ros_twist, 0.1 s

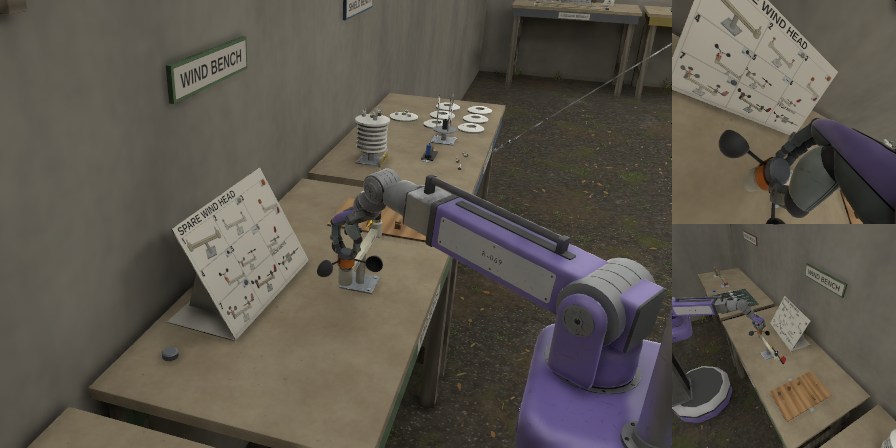R 626 -278 172, -5 -5 -100, 90 -43 -2, 27, tips 14 26 121, 23 68 123, 6 68 122, -8 30 75, -18 32 67. Base. Camera 125 1049 938, 33 -83 -44, -92 -38 2

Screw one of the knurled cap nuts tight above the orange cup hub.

twist: {linear: {x: 0.003, y: -0.002, z: -0.001}, angular: {x: 0.01, y: 0.00, z: -1.30}}
gripper: {position: 0.012}
thumb: {thumb_x: 0.010, thumb_y: 0.033, thumb_z: -0.020}
index: {index_x: 0.001, index_y: -0.019, index_z: -0.007}
middle: {middle_x: -0.004, middle_y: -0.016, middle_z: -0.008}
ring: {ring_x: 0.001, ring_y: -0.002, ring_z: -0.011}
little: {little_x: -0.001, little_y: -0.004, little_z: -0.014}
cmd_vel: {linear: {x: 0.000, y: 0.000}, angular: {z: 0.00}}
